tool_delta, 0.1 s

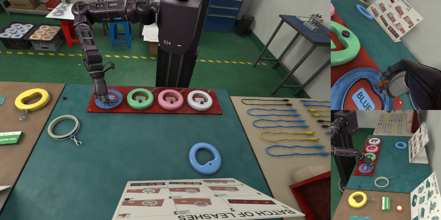R -237 604 537, 2 100 -2, 33 -3 -94, 9, tips 13 29 105, 21 51 106, 5 50 105, -8 35 50, -18 34 45. Base. Camera 648, 8 77 63, 100 -10 0

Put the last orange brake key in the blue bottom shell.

R500498506497502502491t500507499i499496499m500498500r500500500l500500500 B500500500
